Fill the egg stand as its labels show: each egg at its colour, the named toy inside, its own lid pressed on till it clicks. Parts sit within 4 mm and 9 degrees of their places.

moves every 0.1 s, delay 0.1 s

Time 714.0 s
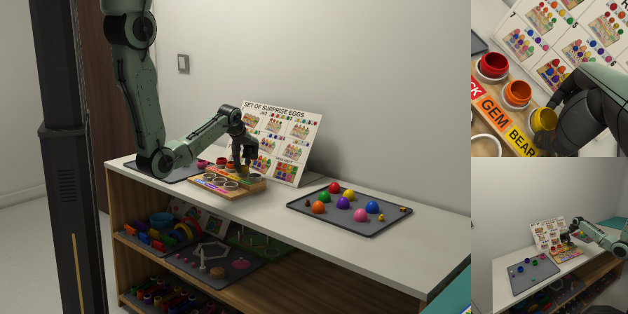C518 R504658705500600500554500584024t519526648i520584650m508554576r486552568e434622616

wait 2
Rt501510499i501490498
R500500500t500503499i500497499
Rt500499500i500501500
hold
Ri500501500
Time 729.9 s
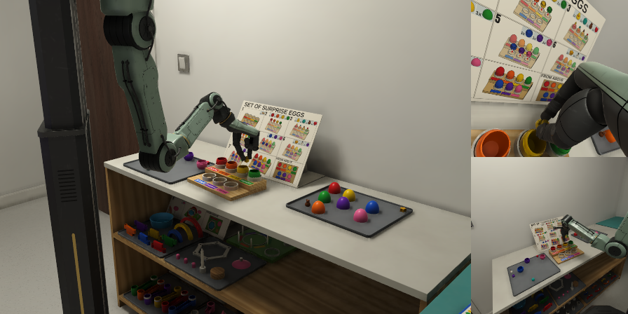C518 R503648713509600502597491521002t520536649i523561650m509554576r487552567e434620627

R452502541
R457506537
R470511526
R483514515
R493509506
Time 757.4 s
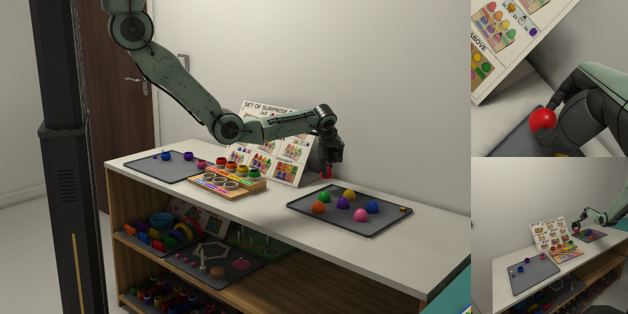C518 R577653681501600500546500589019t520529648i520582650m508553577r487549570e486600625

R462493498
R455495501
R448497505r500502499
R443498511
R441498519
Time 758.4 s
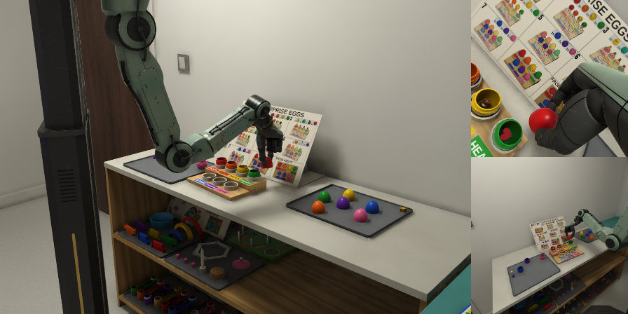C518 R521648699501600500547500588019t519529648i520582650m508554576r487552567e446619622

R451497538
R452497539
R451497538
R453497537
R456499535
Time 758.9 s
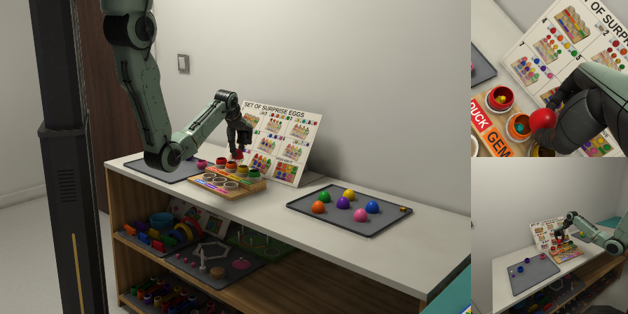C518 R493646720501600499547500588019t519529648i520582650m508554576r487552567e438620626

R465503528
R476506519
R488505509
R497502502
R500500500
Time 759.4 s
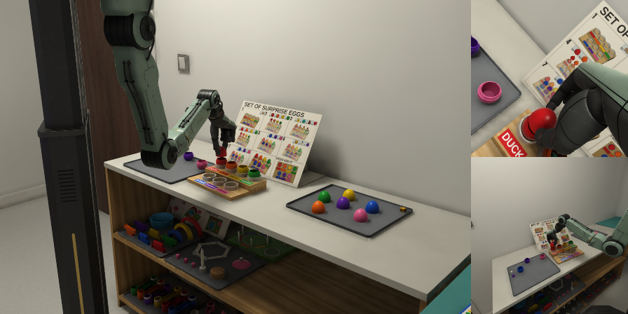C518 R482648730500600500546500589019t519529648i520582650m508554576r487552567e436620629

hold
R500500500
R500504500
R500509499
R500511499
R500510499
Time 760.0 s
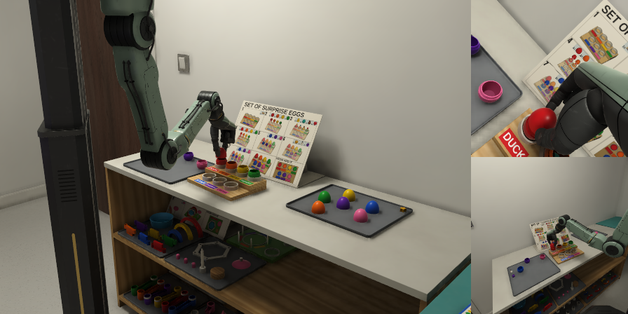C518 R482651730500600500546500589020t519529648i520582650m508554576r487552567e435620627

R500510500
R500511500
R500513499
R500517499
R500516499
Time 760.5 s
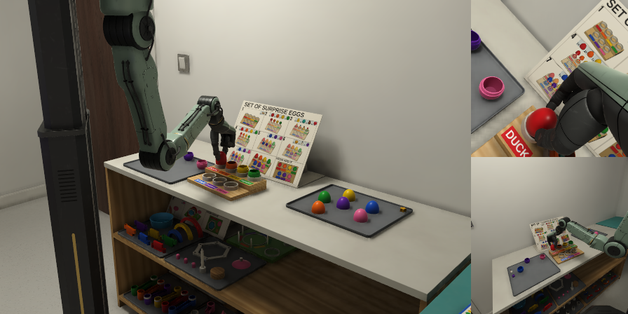C518 R482654730501600501546499589020t519528648i520582650m508554576r487552567e435620627

R499516499
hold
hold
R500508499
R500501499
R500498499
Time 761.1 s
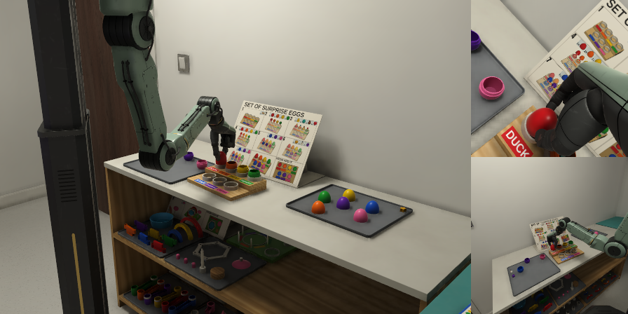C518 R482654730500600501546499589020t519528648i520582650m508554576r487552567e435620627

R499495499
hold
hold
hold
hold
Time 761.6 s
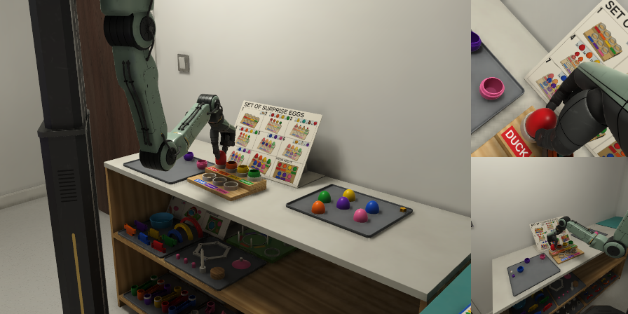C518 R482652729500600500546500589020t519529648i520582650m508554576r487552567e435620627

R501502500t501509498i501491498
R501503500t500499500i500499500
R500502500i500501500
hold
Rt500500499i500501500
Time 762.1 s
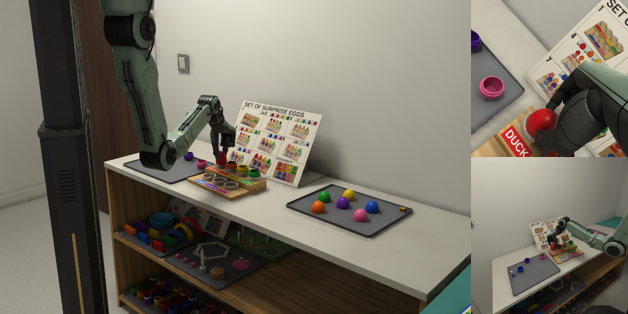C518 R482653730500600500546500589023t519527648i520584650m508554576r487552567e435620627

Rt500499500i500501500
Rt500495500i500505500m500500501r500500501
Rt501492501i500510500m500499506r500498505
R500497500t501491500i500510500m500500507r500499506
R500492500m499500507r500499506
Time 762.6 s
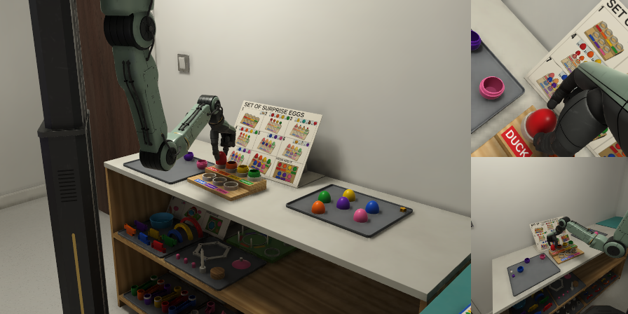C518 R482653730500600500546500589035t520519649i520593650m508553582r487550572e435620627

R500483500t500498500m499500507r500499506
R502478498r500498505
R511482488m500499504r500498504
R523491475
R534500464
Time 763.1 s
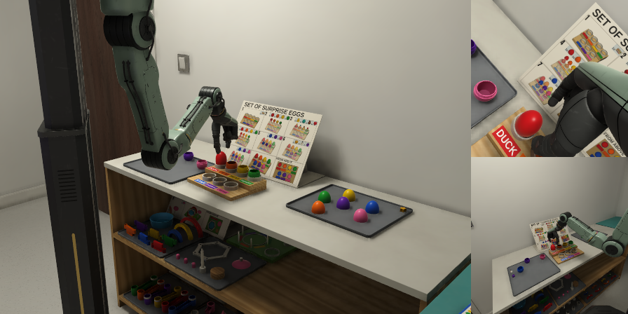C518 R487644724500600500546500589038t520517649i520595650m508552589r487548579e437620627

R540505457r500500501
R542507454
R543508453
R543509454
R543509454
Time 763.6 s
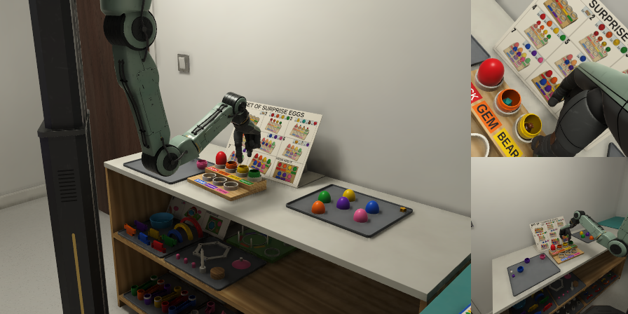C518 R510648699500600501546500589037t520517649i520595650m508552589r487548580e439621618

R543509454
R543509454
R543508454
R543508454
R543509454
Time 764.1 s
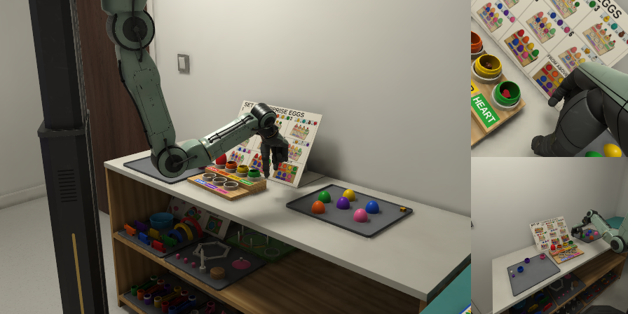C518 R534653673500600501546500589037t520517649i520595650m508552589r487548580e448620614

R543509454
R543508454
R542508455
R541509456
R538510459
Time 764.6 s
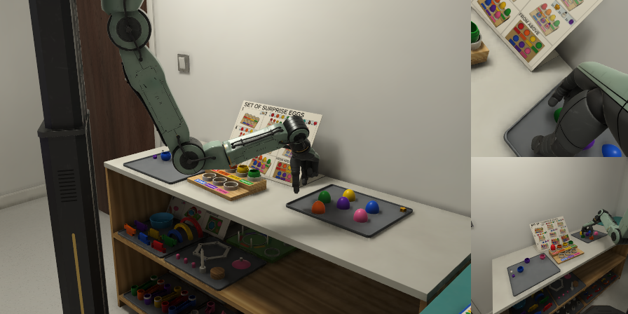C518 R558658647500600500546500589037t520517649i520595650m508552589r487548580e464615609

R529511469
R518512480
R508507491
hold
hold
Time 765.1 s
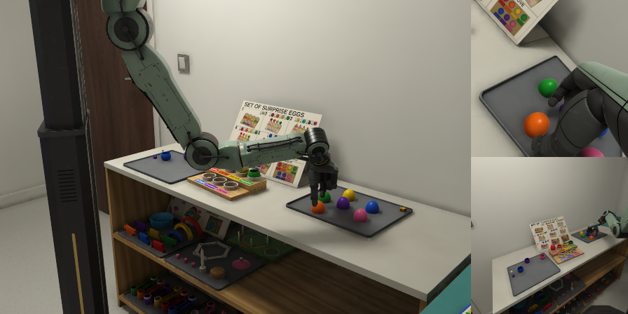C518 R567662637500600500546500589037t520517649i520595650m508552589r487548580e472611606

hold
R501511501t500502500i500498500
R502520501t500505500i500495500
R501517501
R500509501t500504500i500495500
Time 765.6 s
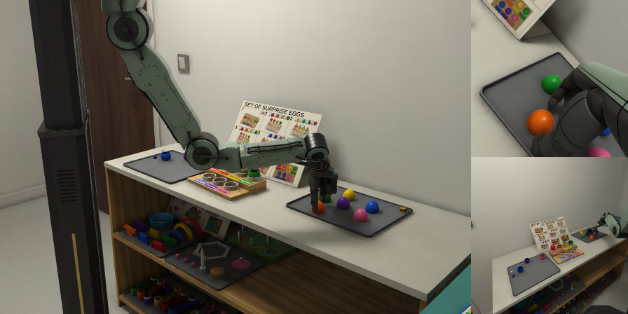C518 R567668638500600500546500589032t520521649i520592650m508552589r487548580e472611606

R499504500t500504500i500495500
R500501500i500495500
Rt500503500i500495500
Rt500504500i500495500
Rt500504500i500495500
